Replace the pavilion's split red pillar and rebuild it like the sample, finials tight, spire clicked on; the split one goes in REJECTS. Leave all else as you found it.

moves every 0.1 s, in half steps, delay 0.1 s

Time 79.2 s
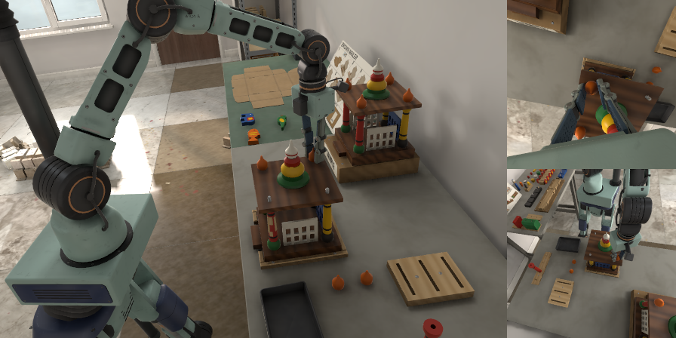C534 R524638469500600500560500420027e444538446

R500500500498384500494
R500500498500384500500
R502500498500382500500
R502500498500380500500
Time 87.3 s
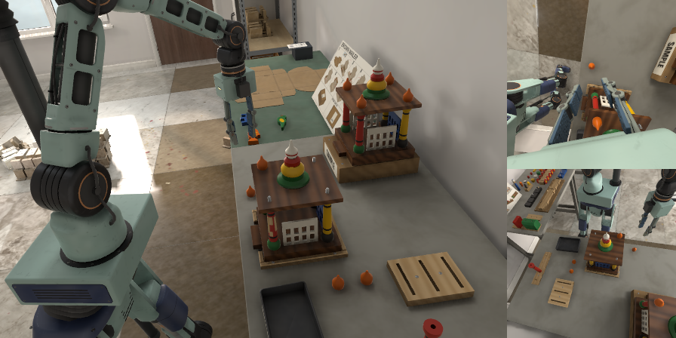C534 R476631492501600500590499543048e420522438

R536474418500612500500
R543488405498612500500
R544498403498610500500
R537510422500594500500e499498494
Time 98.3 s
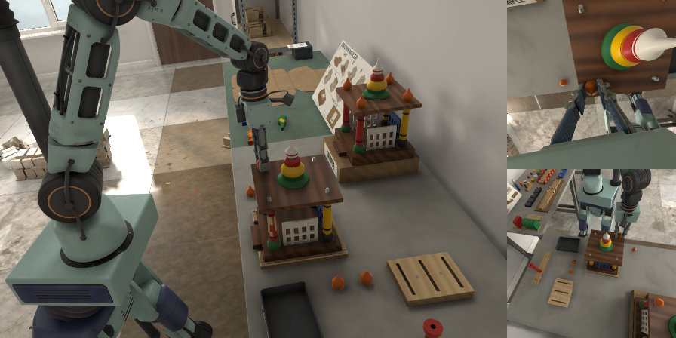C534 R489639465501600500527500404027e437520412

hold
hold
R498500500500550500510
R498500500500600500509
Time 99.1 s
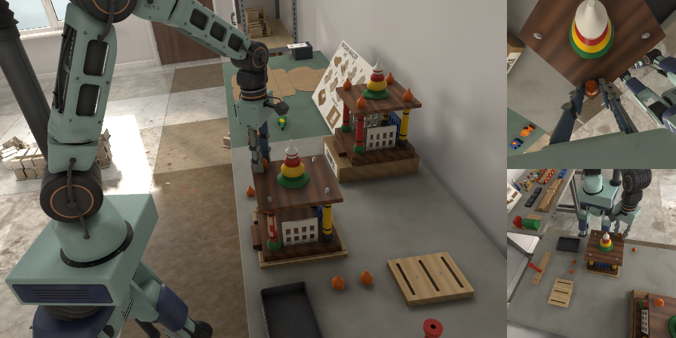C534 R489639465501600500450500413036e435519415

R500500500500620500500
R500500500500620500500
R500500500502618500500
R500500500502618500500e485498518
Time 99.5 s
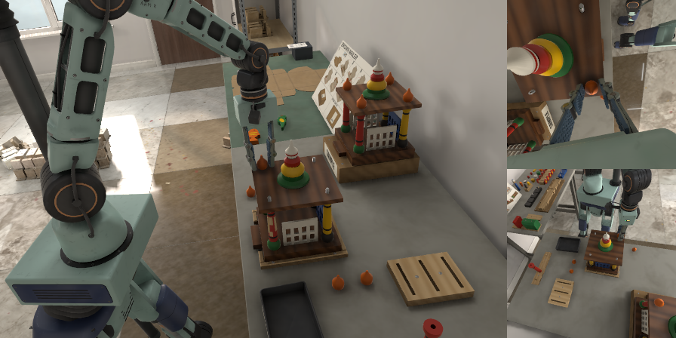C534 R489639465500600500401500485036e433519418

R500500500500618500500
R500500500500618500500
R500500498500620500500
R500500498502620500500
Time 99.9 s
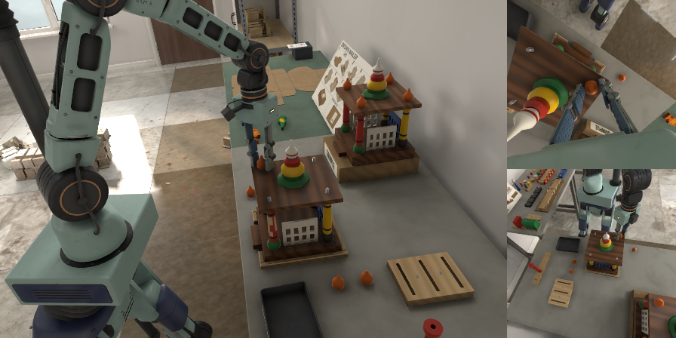C534 R489639465500600500426501568036e430519421

R500500500502618500500
R500500500500618500500
R500500502500618500500
R500500502502618500500
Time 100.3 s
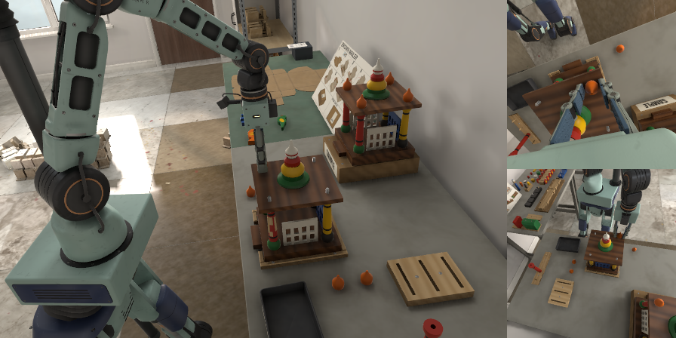C534 R489639465500600500508500600036e428519424

R500500500502618500500
R500500498500618500500e485502520
R498500500500618500500
R498500502500620500500
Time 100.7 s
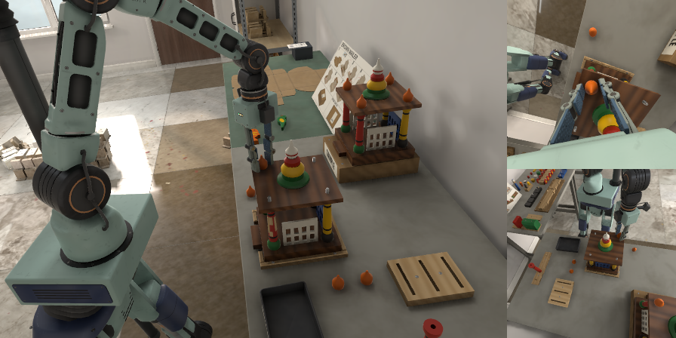C534 R489639465500600500583500556036e425520428

R500500500500620500500
R502500500502620500500
R500500500502618500500
R500500498500610500487e483508525
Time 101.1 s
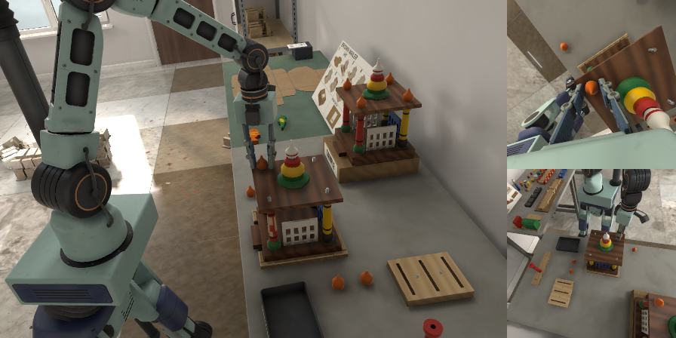C534 R489639465500600500595500470036e423520432

R500500500500564500500
R500500502500510500500
R500500500500448500500
R500500500500402500500
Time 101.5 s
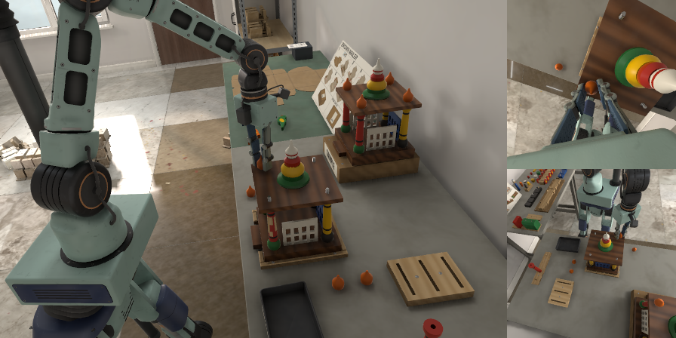C534 R489639465500600500570500429027e420521435

R500500500500384500494
R500500500498382500500
R500500500498382500500
R500500500500382500500
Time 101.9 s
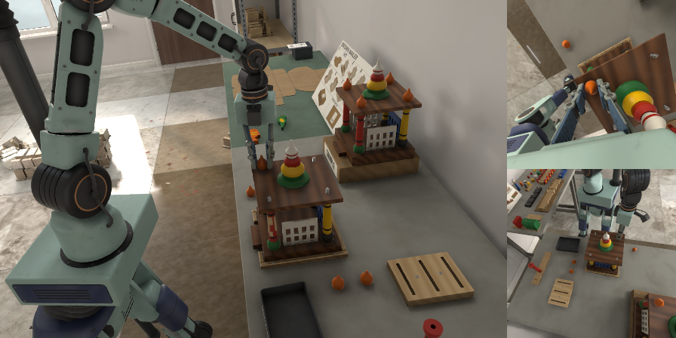C534 R489639465500600500600500500027e423520430

R500500500500382500500
R500500500500380500500
R500500500500382500500
R500500500500382500500
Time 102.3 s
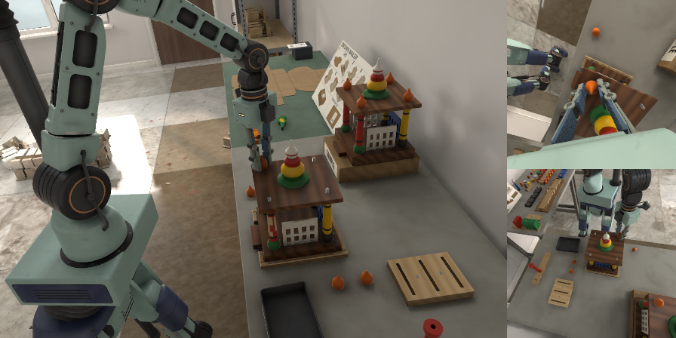C534 R489639465500600500562500578027e426519426

R500500500500382500500
R500500500500380500500
R500500500498380500500
R500500500498382500500
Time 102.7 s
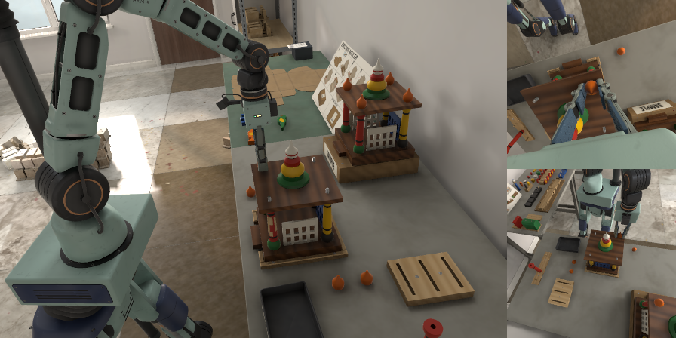C534 R489639465500600500478500597027e429519423

R500500500498382500500
R500500500498380500500e505500491
R500500500498382500500
R500500500500382500500
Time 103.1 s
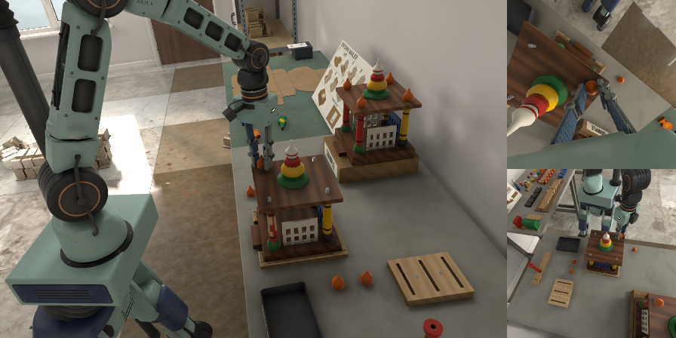C534 R489638465500600500410500544027e431519420

R500500500500382500500
R500500500500382498500
R500500500500382500500
R500500500498382500500
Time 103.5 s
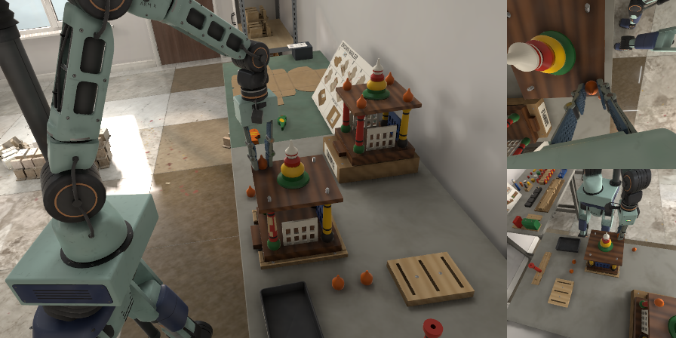C534 R489638465500600500409500458027e433519417

R500500500498382498500
R500500500500382500500
R500500500500382502500
R500500500498390500500
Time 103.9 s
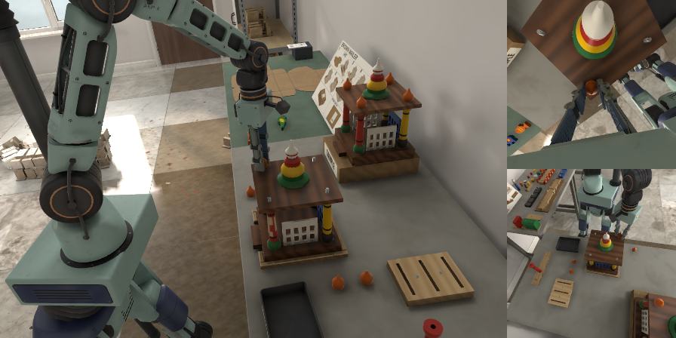C534 R489638465501600500476500403027e436520413

R500500500498430500500
hold
hold
R500500500500500500500
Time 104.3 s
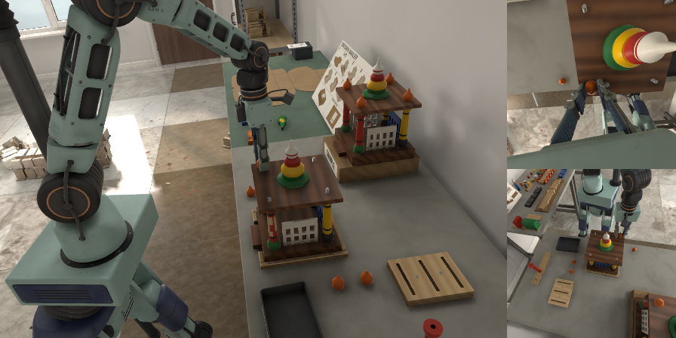C534 R489638465500600500529500404027e438520411

hold
hold
R500500500500550500510
R500500500500600500509e485494520
R500500500500618500500
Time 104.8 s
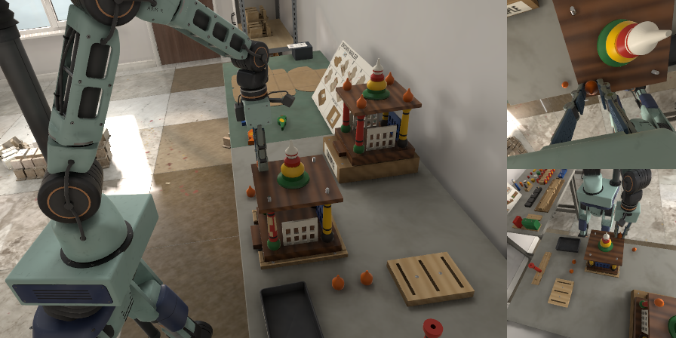C534 R489638465500600500504500400032e437520412

R498500500502618500500
R500500500502618500500
R500498500500618500500
R500500500500618500500
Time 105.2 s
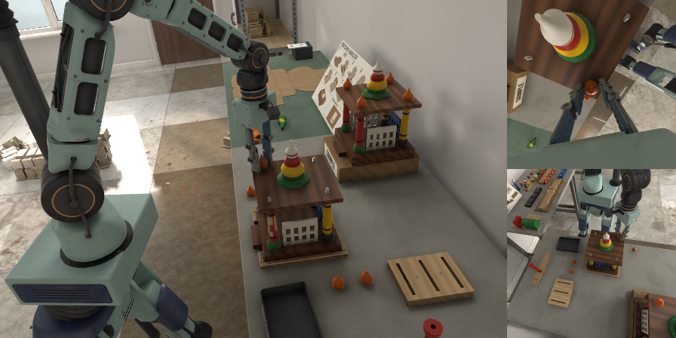C534 R489638465500600500424500434036e434519416

R500500500500620500500
R500500500500620500500
R500500500500620500500
R500500500500618500500
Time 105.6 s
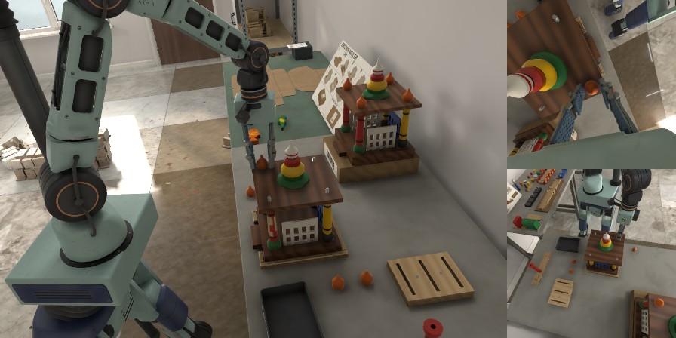C534 R489638465500600500402500519036e432519419

R500500500502618500500
R500500500502620500500
R500500500500618500500e485502518
R500500500500620500500
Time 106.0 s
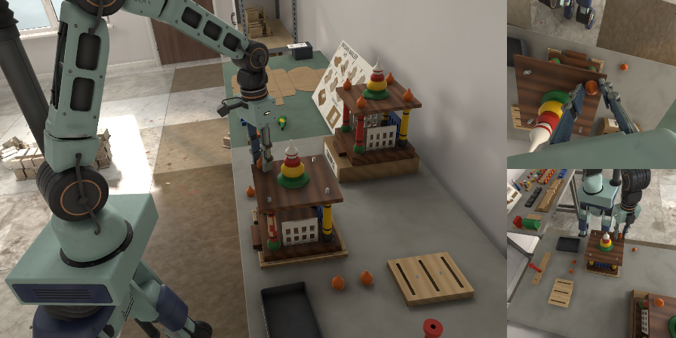C534 R489638465500600500454500589036e430519421

R500500502500616500500
R500500500500618500500
R500500500502620500500
R500500500502620500500
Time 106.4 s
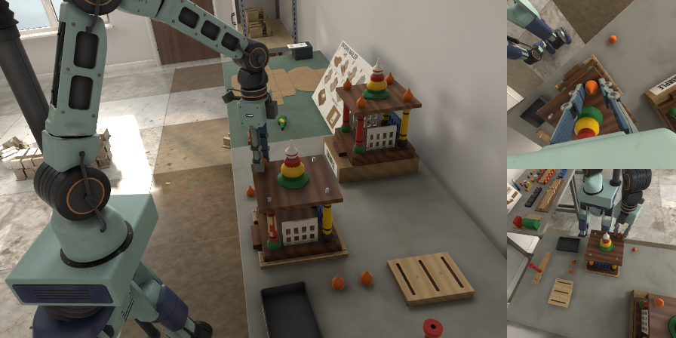C534 R489638465500600500541500591036e427519425

R500500498500618500500
R500500500500618500500
R500500500500618500500e485504522
R500500500500618500500
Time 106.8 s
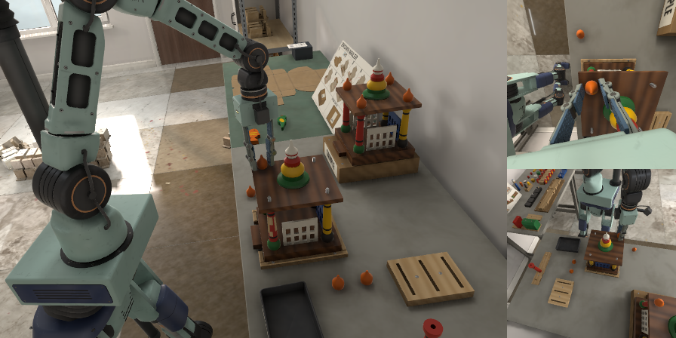C534 R489638465500600500597500526036e425520428

R500500500500620500500
R500500500502620500500
R500500500502610500487
R500502500500566500500
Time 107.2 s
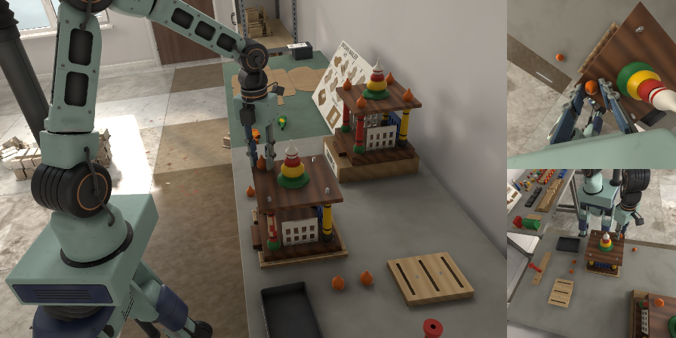C534 R489638465500600500581500441036e422521432

R500502500498510500500
R500500500498448500500
R500500500500402500500
R500500500500384500494
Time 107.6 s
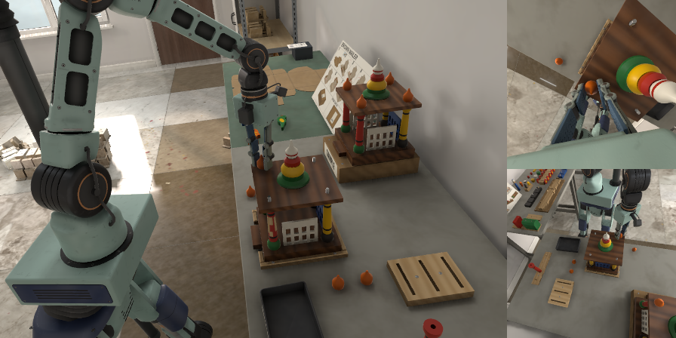C534 R489638465500600500585500448027e421521433

R500500500500382500500
R500500500500382500500
R500500500500382500500
R500500500500380500500
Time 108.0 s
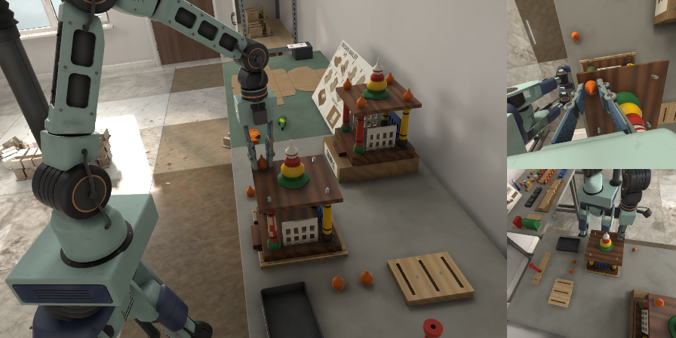C534 R489638465500600500594500534027e424520429

R500500500500382500500
R500500500500382500500
R500500500500382500500e505498491
R500500500500382500500
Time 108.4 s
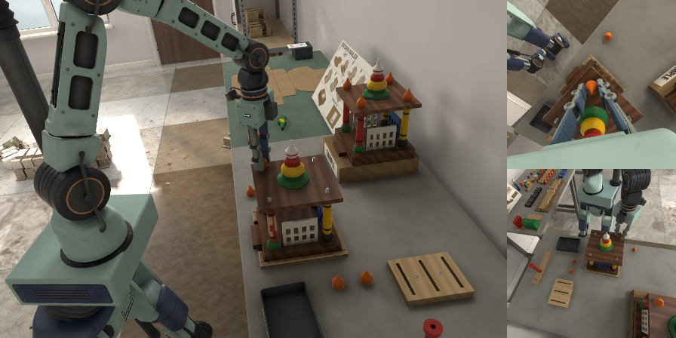C534 R489638465500600500533500594027e427519425

R500500500498382498500
R500500500500382498500
R500500500498382500500
R500500500498382500500
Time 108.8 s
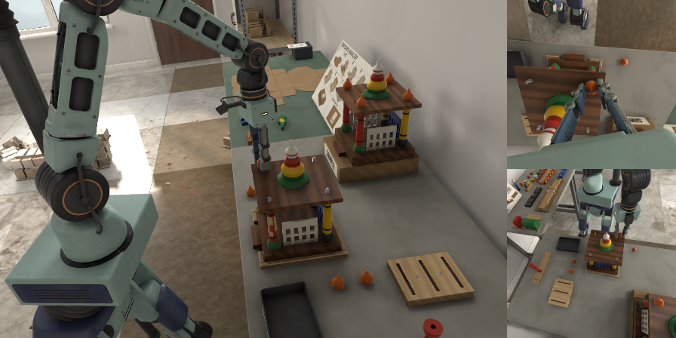C534 R489638465501600500447500585027e429519422

R500500500498382500500
R500500500500382500500
R500500500498380500500
R500500500498382500500
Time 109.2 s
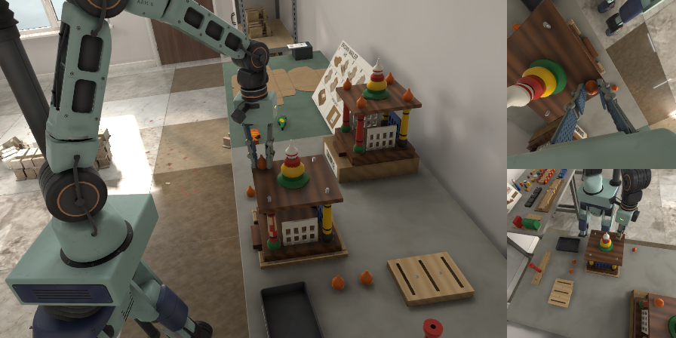C534 R489638465500600500401500512027e431519419

R500500500500382500500
R500500500500382500500
R500500500500384500500
R500500500500382500500
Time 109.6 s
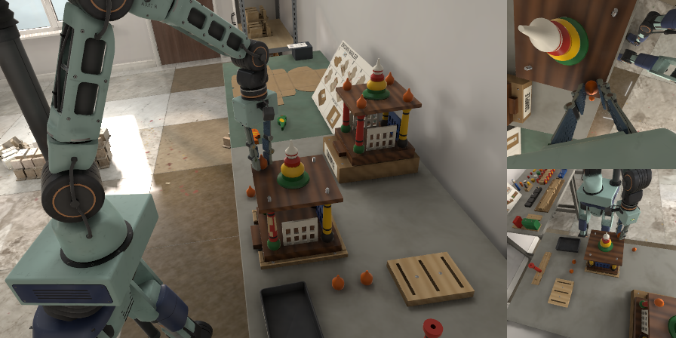C534 R489638465500600500428500430027e434519416

R500500500498380500500
R500496500498380500500
R500494500500390500500e504500489
R500496500500432500500
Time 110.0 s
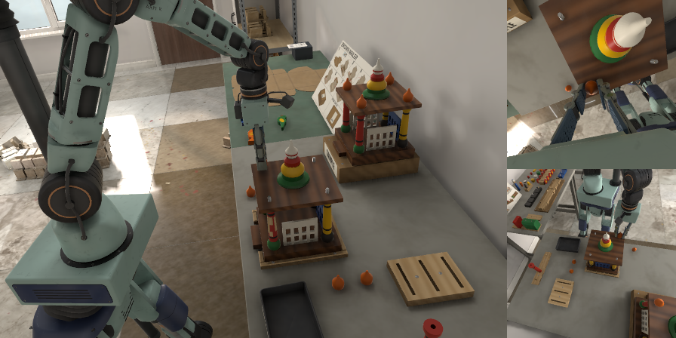C534 R489637465500600500510500400027e436520412

R500498500500478500500
R500500500500496500500
hold
R500498500
